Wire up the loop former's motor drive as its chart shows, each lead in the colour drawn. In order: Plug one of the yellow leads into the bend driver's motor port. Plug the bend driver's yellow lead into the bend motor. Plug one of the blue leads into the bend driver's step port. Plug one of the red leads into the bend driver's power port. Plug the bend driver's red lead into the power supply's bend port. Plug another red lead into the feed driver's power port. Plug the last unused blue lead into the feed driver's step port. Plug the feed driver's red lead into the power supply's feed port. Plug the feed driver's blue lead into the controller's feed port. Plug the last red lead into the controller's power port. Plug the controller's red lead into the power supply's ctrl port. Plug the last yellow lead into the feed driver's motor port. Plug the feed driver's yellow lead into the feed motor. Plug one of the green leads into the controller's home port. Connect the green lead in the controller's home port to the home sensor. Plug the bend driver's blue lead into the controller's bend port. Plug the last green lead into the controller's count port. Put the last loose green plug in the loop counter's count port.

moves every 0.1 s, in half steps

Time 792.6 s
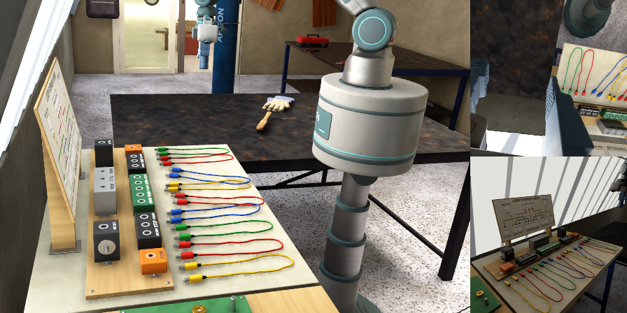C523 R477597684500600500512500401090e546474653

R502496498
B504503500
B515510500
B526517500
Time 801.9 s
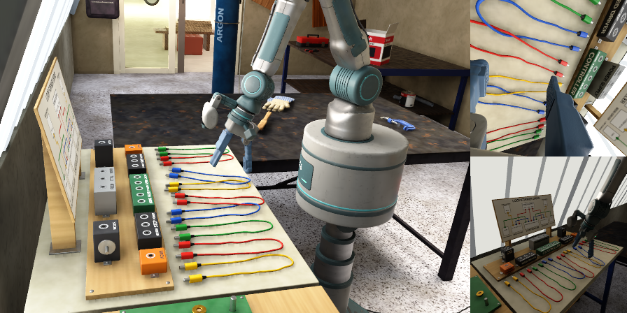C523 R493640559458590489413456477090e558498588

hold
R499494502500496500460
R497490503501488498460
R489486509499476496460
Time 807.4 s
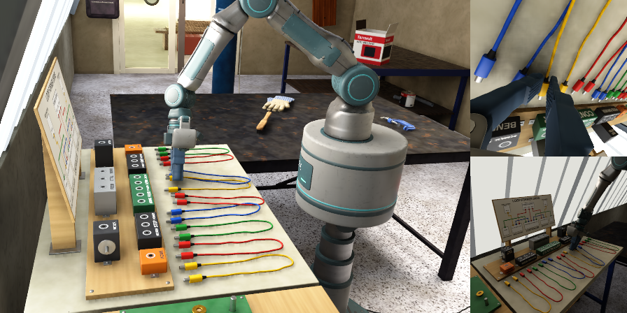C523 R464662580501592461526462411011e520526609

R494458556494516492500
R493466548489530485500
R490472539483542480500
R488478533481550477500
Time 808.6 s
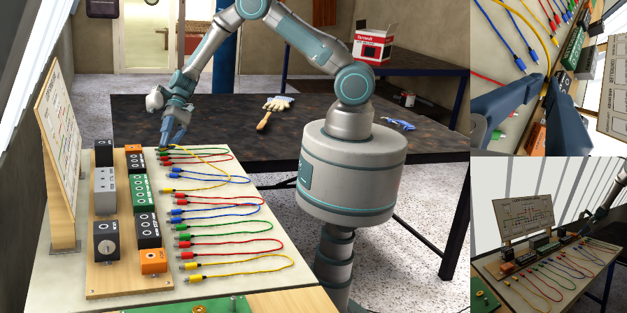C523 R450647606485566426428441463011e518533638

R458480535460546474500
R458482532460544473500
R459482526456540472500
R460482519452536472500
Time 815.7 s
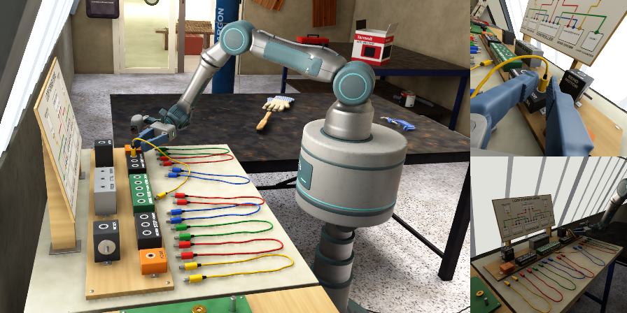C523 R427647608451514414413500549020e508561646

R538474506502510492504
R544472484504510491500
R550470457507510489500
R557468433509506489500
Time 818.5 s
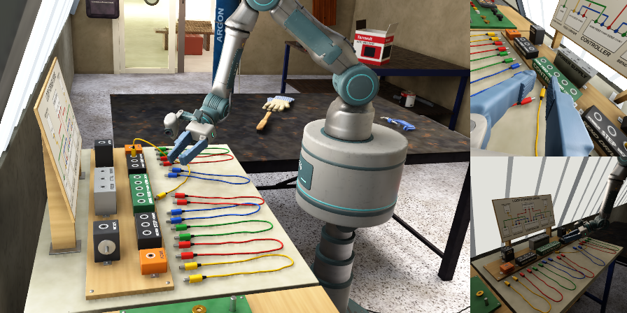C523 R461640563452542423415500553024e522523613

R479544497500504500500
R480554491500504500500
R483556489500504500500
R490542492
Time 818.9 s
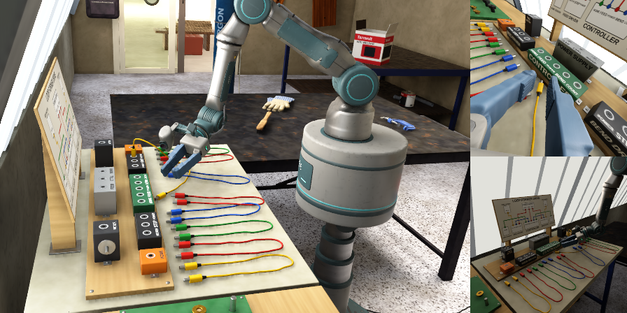C523 R456651562450542424417500555024e515533611

R495522493501502502500
R501506497
hold
R501498502
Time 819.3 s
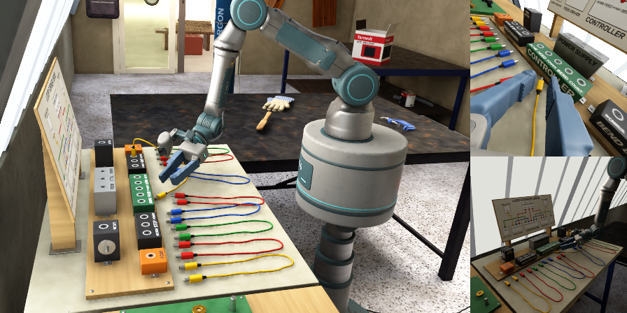C523 R455655561449542425417499556024e513536610

hold
R500500500
R498508494
R495518489
R493524486500498500500
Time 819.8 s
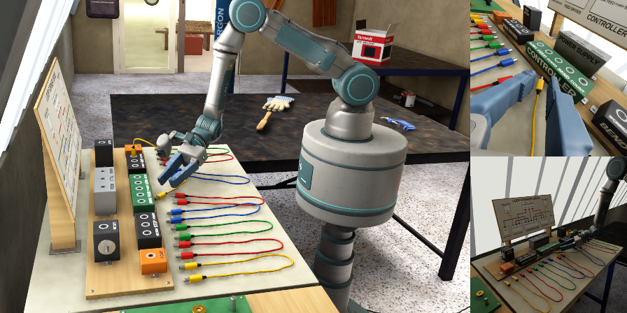C523 R454657560449542425417499556024e512538609

R493526486
R494522484
R497516485
R499510488
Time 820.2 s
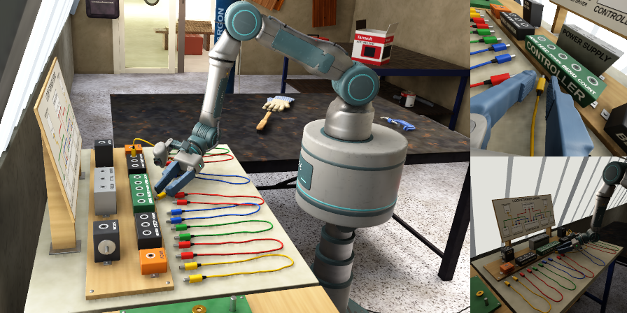C523 R452662556450542424416500555024e509543607

R502508492
hold
R503508498503500501476
hold
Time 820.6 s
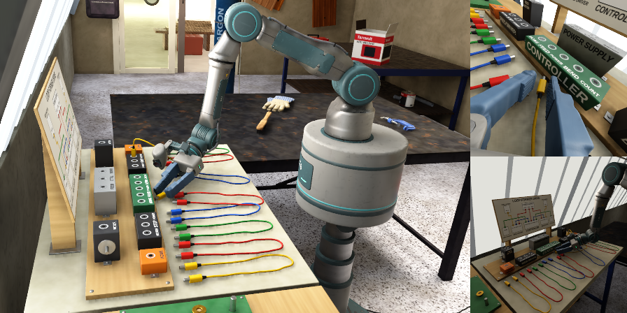C523 R452663555450542424417500555024e509544606

hold
hold
hold
hold
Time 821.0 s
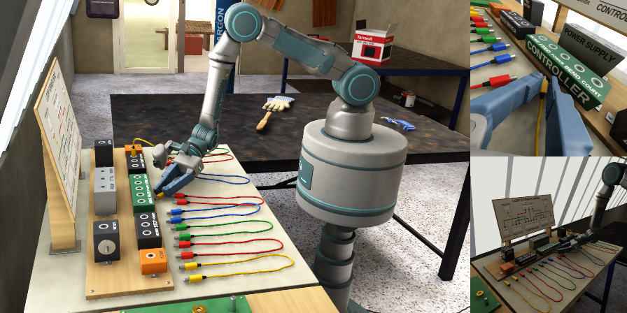C523 R452663555450543425417500555012e509544606

R501494502
R498482501
R494456499
R489434498498498501500
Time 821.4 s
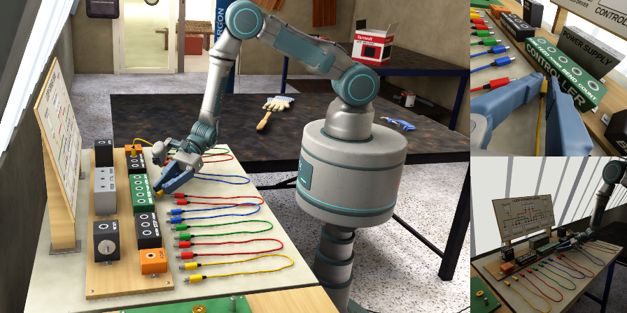C523 R451659555450543425417499555012e511540606

R488426496501492502500
R486424500505486504500
R482432506510476508500
R478446514515466512500
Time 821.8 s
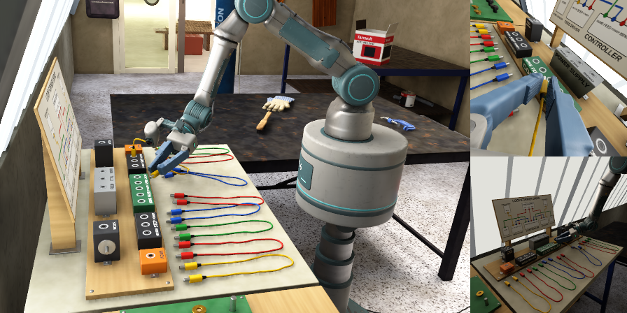C523 R448645555455544422413496548012e517530608

R469456525525458516500
R461460536531456519500
R453460547538458521500
R448462554544460525500
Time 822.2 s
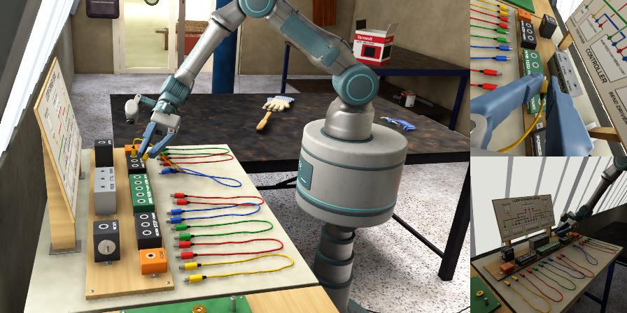C523 R439635562475558422404475512012e519527613

R441462560550462526500
R436464564552466527500
R433468568556470527500
R433470567558474527500
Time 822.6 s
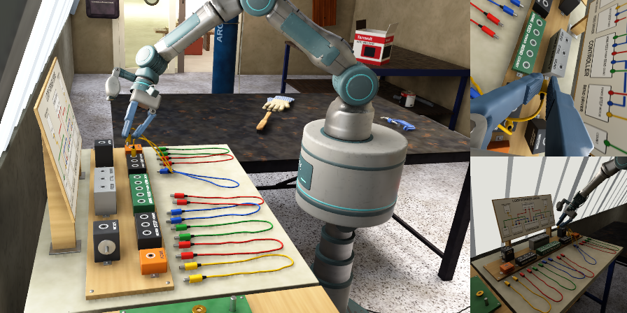C523 R425628577480580443412459474012e519526614

R435474567561476525500
R438478565561478524500
R444484558562478523500
R449490552562478521500
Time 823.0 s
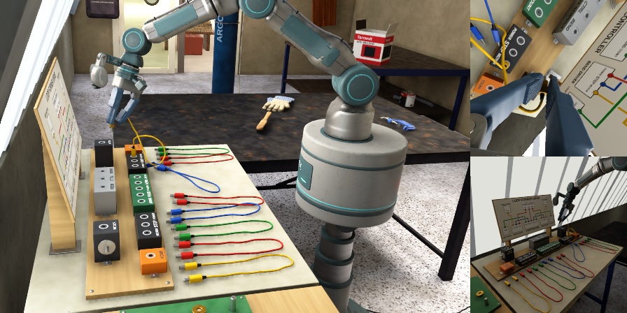C523 R411623591472593478427464442012e518528609

R461500543560478517500
R470510535556480515500
R482526524545482511500
R491538514534486507500
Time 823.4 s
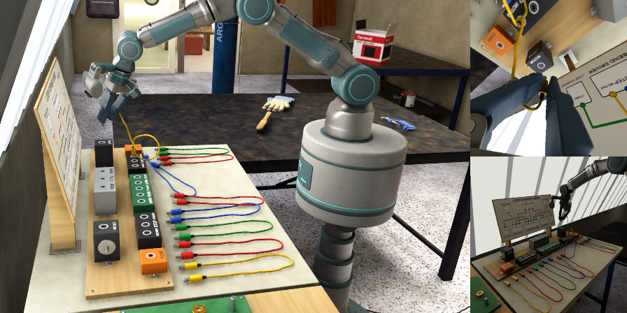C523 R403625600463592511440485421012e516532603

R500546506522490505500
R504548502511494501500
R504536499
R504520499
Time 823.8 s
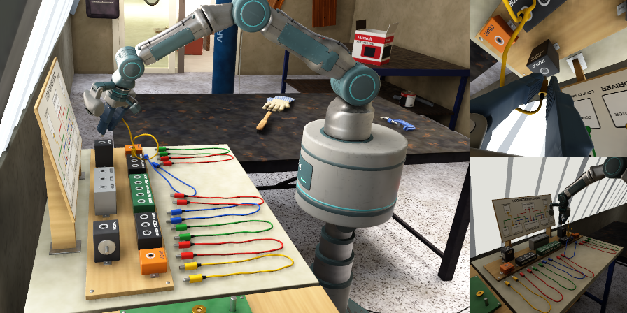C523 R402635600460590519444493417012e514536601

hold
R504500499501500502500
hold
hold
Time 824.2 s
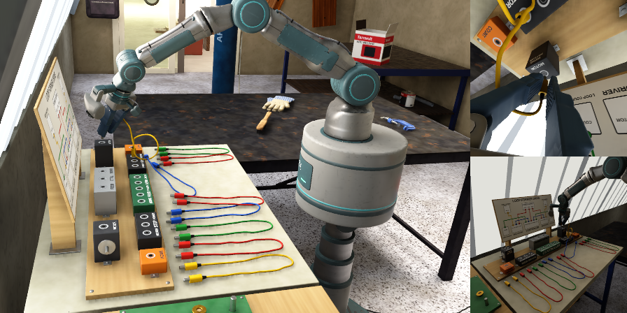C523 R402636600460589519444493417012e514536600

hold
hold
hold
R504498502
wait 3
R502504503
R503512505502500499500
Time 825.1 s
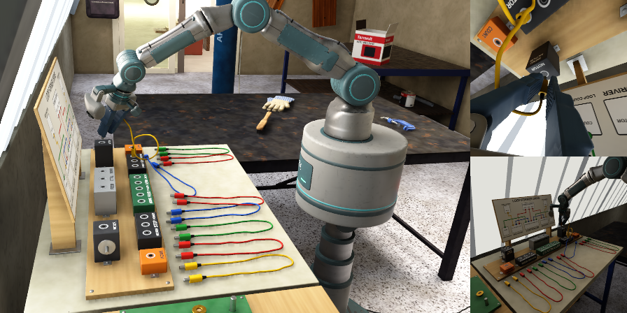C523 R403636601460590519444493417012e514537601

R499514506
R498508504
R498504504
R497504502
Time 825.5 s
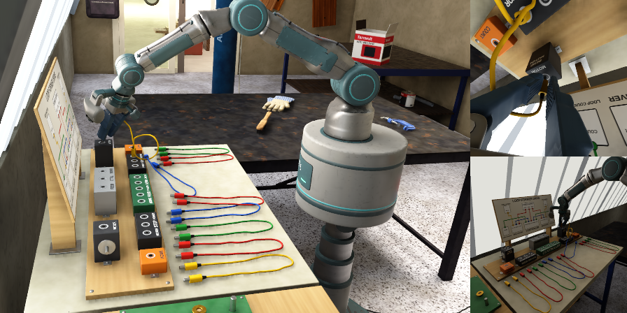C523 R402639602460590520444494417012e512539601

R498506501
R503508500
hold
hold
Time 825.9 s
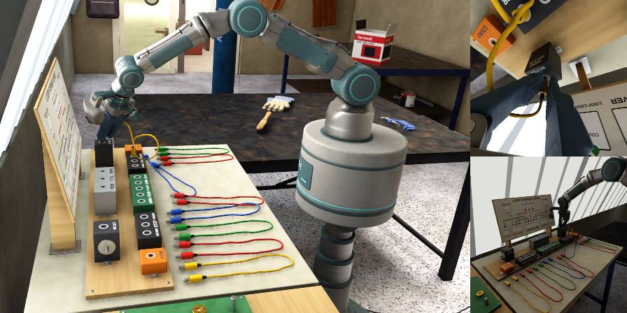C523 R401640602460589520444494417012e512540601

hold
R504508499
R504514499
R504516499
R504516499
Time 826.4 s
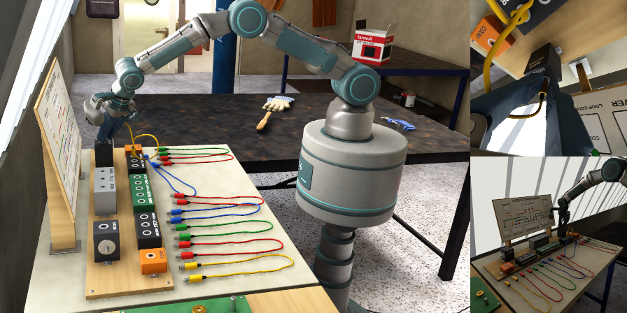C523 R401641602460589520444494417012e512540600

R504516499
R504518499
hold
hold
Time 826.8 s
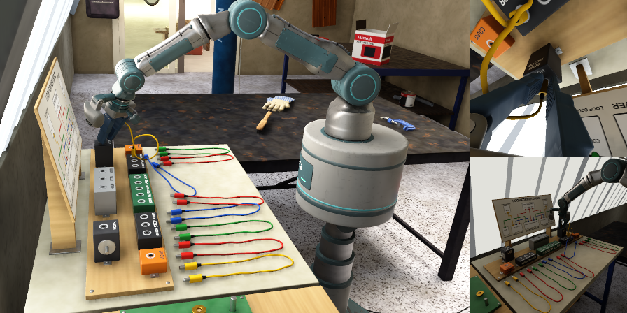C523 R402642602459589520444494417011e511541600

R504504502
R504498502
R504496502
R503494500
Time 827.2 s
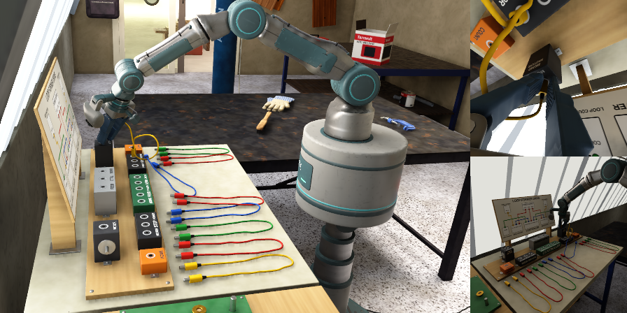C523 R401643602460590520444494417012e511541600

hold
hold
R504496499501500502510
R503498500501500502509
hold
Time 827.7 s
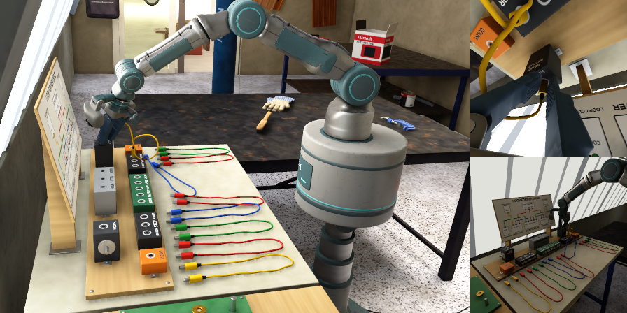C523 R402643601460589520444494417022e511541600

hold
hold
hold
hold
R506490498
